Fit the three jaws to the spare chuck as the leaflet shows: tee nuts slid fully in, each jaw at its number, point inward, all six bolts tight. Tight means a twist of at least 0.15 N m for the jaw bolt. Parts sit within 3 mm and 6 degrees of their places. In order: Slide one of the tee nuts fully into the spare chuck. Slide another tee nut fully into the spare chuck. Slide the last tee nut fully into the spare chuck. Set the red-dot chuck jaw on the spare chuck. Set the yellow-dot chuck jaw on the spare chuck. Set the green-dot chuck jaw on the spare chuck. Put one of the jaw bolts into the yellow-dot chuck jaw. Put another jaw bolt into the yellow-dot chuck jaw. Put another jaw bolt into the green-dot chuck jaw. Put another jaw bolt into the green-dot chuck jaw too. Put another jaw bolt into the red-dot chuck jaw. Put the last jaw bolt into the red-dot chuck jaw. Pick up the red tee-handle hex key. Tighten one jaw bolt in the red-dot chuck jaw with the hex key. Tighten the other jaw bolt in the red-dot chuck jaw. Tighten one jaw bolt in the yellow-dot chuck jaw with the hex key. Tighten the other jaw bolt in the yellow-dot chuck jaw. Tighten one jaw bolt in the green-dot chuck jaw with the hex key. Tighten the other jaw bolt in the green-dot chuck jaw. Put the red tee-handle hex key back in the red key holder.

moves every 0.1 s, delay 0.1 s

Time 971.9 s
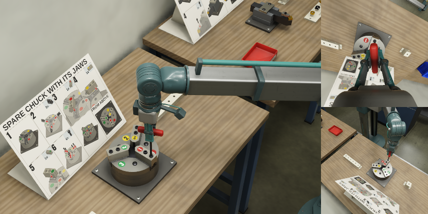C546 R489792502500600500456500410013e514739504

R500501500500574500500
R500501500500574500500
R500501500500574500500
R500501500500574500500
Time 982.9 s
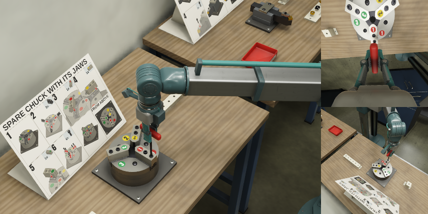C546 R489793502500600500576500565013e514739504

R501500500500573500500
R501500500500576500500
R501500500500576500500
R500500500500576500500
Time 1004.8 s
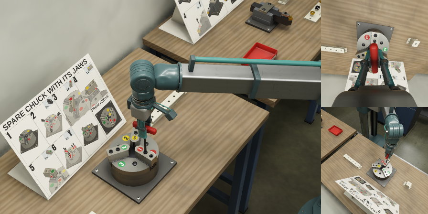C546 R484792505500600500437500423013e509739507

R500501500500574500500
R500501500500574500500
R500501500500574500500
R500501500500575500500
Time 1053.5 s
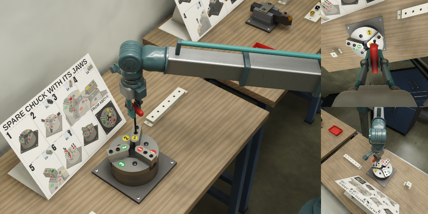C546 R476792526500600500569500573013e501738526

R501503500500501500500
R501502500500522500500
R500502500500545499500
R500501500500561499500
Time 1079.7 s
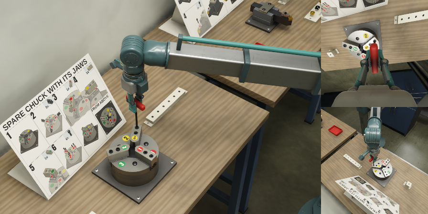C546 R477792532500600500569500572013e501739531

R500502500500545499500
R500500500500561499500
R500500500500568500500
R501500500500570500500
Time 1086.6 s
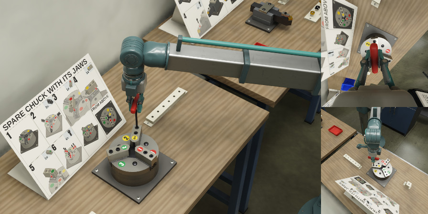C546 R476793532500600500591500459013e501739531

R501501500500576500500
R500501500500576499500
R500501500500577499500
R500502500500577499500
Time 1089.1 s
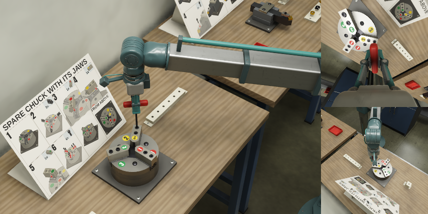C546 R477793532500600500486500599013e501739531

R500494500500451500500
R500498500500433500500
R500500500500426500500
R500500500500425500500
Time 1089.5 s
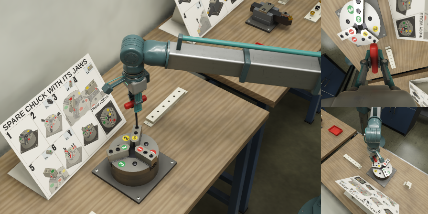C546 R477792532500600500428500569013e501738531

R500500500499424500500
R500500500500424500500
R500501500500423500500
R500500500500423500500
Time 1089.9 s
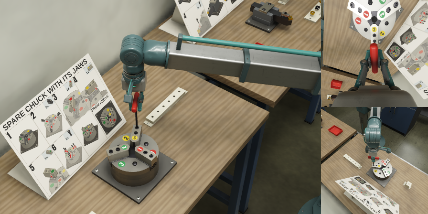C546 R477792532500600500400500499013e501738531

R500500500500423500500
R500500500500423500500
R500500500500424500500
R500500500500424500500
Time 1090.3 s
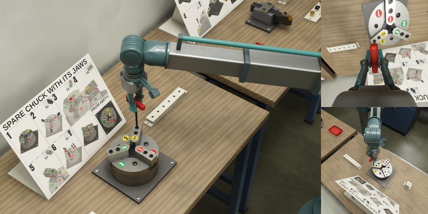C546 R477792532500600500448500415013e501738531

R500500500500423500500
R500501500500423500500
R500501500500423500500
R500500500500423500500
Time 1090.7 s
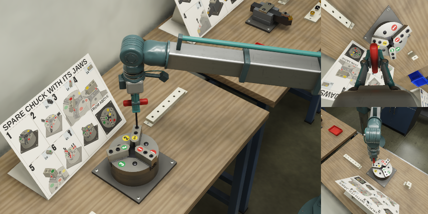C546 R477792532500600500534500406013e501738531

R500500500500423500500
R500500500500424500500
R500500500500424500500
R500500500500423500500
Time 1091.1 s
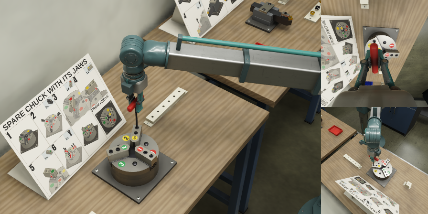C546 R477792532500600500590500457013e501738531

R500500500500423500500
R500500500500423500500
R500501500500428500500
R500502500500448500500
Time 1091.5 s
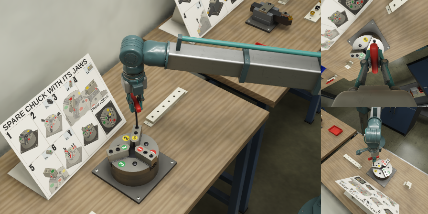C546 R477792532500600500585499553013e501738531

R500503500
R500504500
R500504500500501500500
R500502500500524500500
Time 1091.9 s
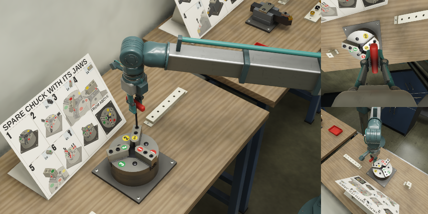C546 R476793532500600500570500571013e501739531

R500501500500548500500
R500501500500567500500
R500501500500574500500
R500501500500576500500
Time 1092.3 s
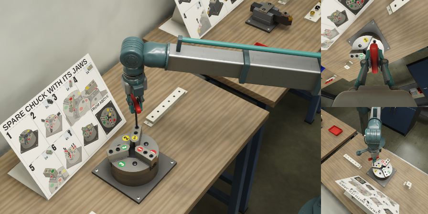C546 R477794532500600500597500525013e501740531

R500501500500576500500
R500501500500576500500
R500502500500577500500
R500502500500577500500
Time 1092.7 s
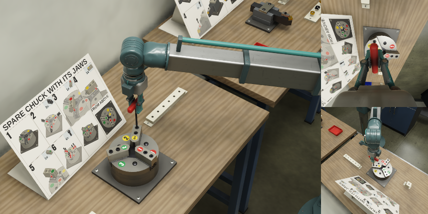C546 R477794532500600500573500432013e501740531

R500502500500577500500
R500502500499577500500
R500502500499577500500
R500502500499577500500
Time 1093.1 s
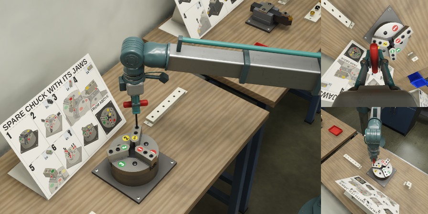C546 R477794532500600500492500400013e502740531

R500502500500576499500
R500503500500576499500
R500503500500576499500
R500503500500577500500
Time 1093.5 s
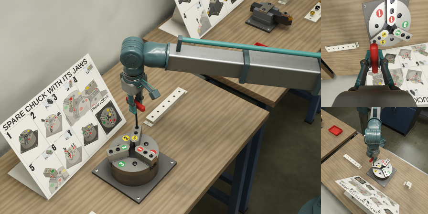C546 R477794532500600500417500444013e501740531

R500503500500577500500
R500503500500577500500
R500502500500577500500
R500502500500577500500
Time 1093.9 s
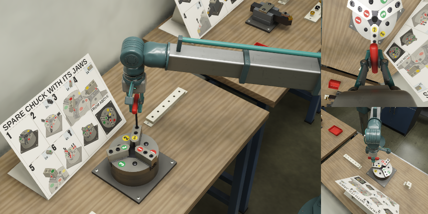C546 R477794532500600500405500530013e501740531

R500502500500577500500
R500502500500577500500
R500502500500573500500
R500502500500552500500
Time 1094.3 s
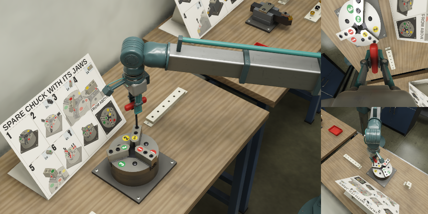C546 R477794532500600500462500593013e501740531

R500502500500529499500
hold
hold
R500502500500501500500
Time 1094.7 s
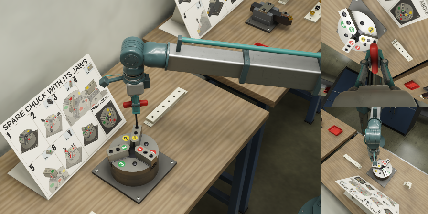C546 R477794532500600500486500599013e501740531

hold
hold
R500502500500494500500
R500501500500490500500
R500498500500490500500
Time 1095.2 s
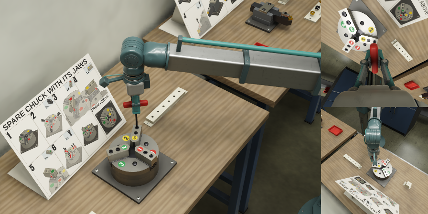C546 R477794532500600500482500598013e501740531

R500494500
R500489500
R500487500500494500500
R499487499500474500500
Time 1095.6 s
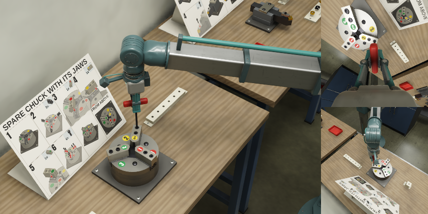C546 R477791532500600500476500597013e501737531

R498488497500451500500
R497489494500435500500
R495491492500428500500
R494494490500426500500
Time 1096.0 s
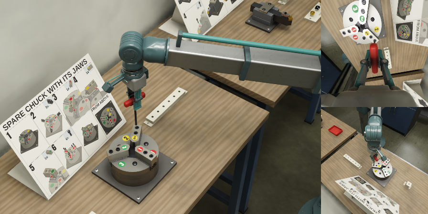C546 R476788531500600500429500571013e501735530

R493496490500425500500
R494498489500425500500
R494498488500424500500
R493499488500424500500
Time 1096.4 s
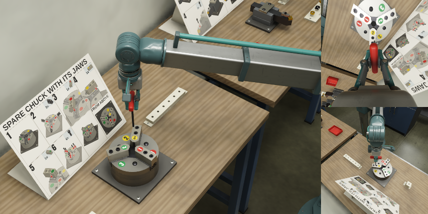C546 R474786527500600500402500480013e498733527

R493499488500424500500
R493499489500425500500
R493500489500425500500
R493500489500425500500
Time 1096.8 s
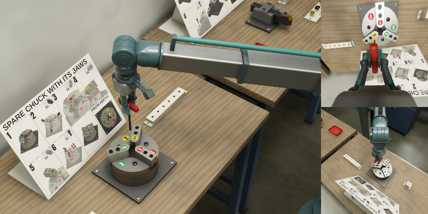C546 R471786523500600500454500411013e496733523

R493500488500425500500
R493500488500424500500
R493500488500424500500
R493500488500424500500
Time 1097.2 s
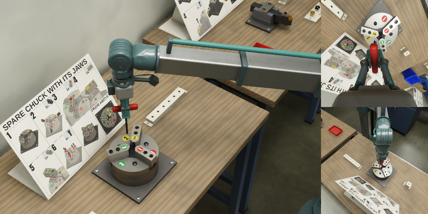C546 R469786519500600500539500408013e493733520

R493500489500425500500
R493499489500425500500
R493499489500425500500
R493500488500425500500
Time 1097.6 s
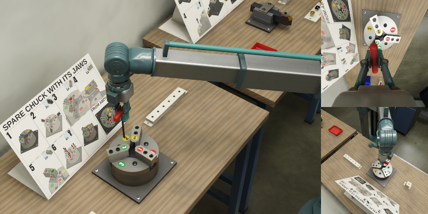C546 R466786515500600500596500471013e491733516

R493500488500424500500
R493500488500424500500
R493500488499424500500
R493500489499425500500
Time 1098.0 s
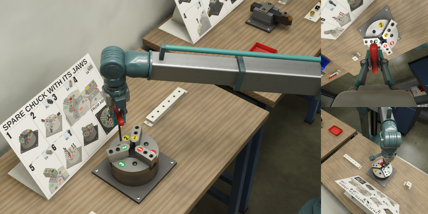C546 R464786511500600500583500556013e488733512

R494500489499429500500
R496500492500449501500
hold
R499500499500490500500
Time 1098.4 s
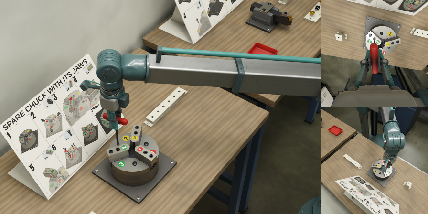C546 R462786508500600500532500595013e487733510

hold
hold
hold
R500508500
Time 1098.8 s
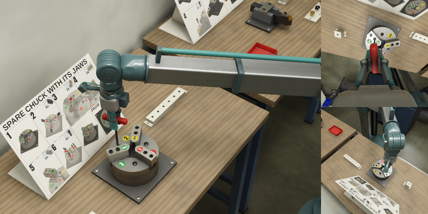C546 R462786508500600500530500595013e487733510

R500515500
R500517500
R500513500
R500507500
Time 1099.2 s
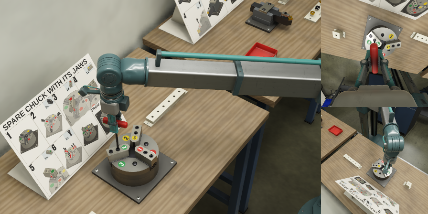C546 R462791508500600500530500595013e487737510

R500504500
R500502500500504500500
R500501500500511500500
R500501500500531500500
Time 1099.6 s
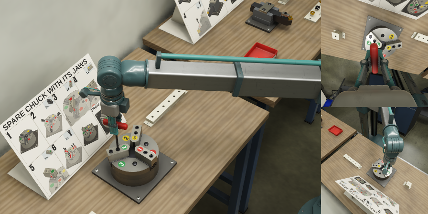C546 R462792508500600500534500594013e487738510

R500500500500551500500
R500500500500566500500
R500500500500571500500
R500500500500573500500
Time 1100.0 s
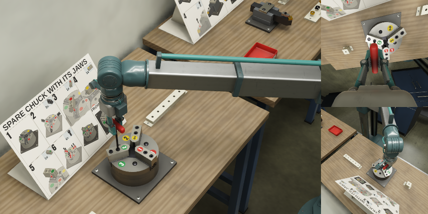C546 R462792509500600500585500553013e487738510

R500500500500574500500
R500500500500575500500
R500501499500575500500
R500501499500574500500
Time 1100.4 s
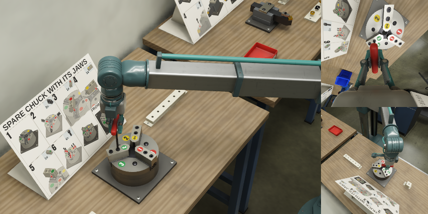C546 R462792509500600500595500469013e487738510

R500501500500574500500
R500501500500574500500
R500501500500575500500
R500501500500575500500
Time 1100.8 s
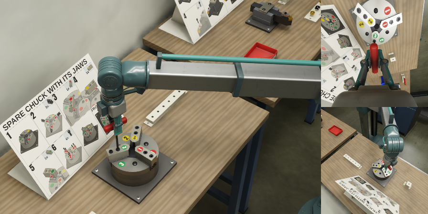C546 R462792508500600500548500412013e487738510

R500501500500574500500
R500501500500574500500
R500502500499574500500
R500502500500575500500
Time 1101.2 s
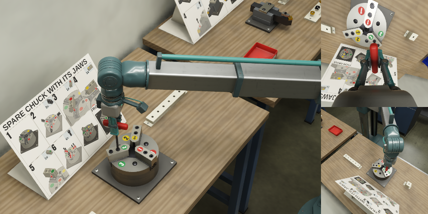C546 R462792508500600500454500411013e487738510

R500502500500575500500
R500501500500575500500
R500501500500574500500
R500501500500574500500
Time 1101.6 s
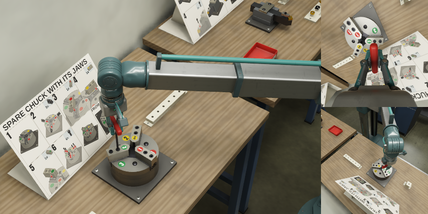C546 R462792508500600500405500468013e487738510

R500501500500574500500
R500501500500575500500
R500501500500575500500
R500501500500575500500
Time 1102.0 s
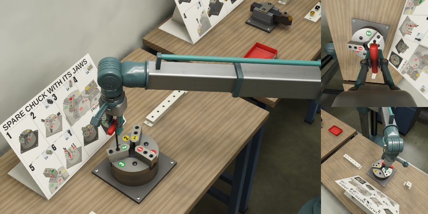C546 R462793508500600500421500561013e487738510

R500501500500570500500
R500501500500550500500
R500500500500527500500
hold
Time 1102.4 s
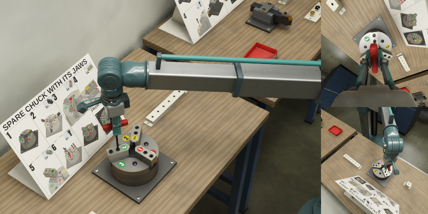C546 R462793508500600500473500596013e487738510

hold
hold
hold
R500497500
R500493500500496500500
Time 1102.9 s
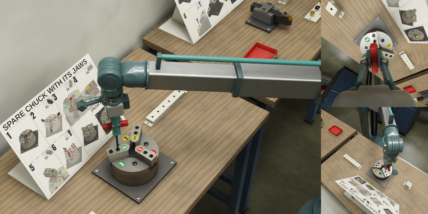C546 R462793508500600500475500597013e487738510

R500493500500475500500
R500495500500452500500
R500499500500434500500
R500500500500427500500
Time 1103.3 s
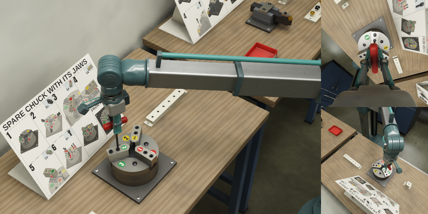C546 R462791508500600500436500577013e487737510

R500500500500424500500
R500500500500424500500
R500501500500424500500
R500501500500424500500
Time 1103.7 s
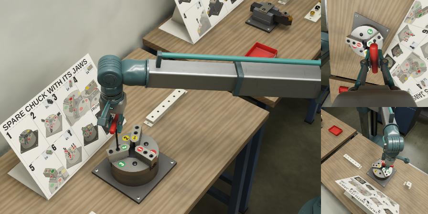C546 R462791508500600500401500510013e487737510

R500500500500423500500
R500500500500423500500
R500500500500423499500
R500500500500423499500
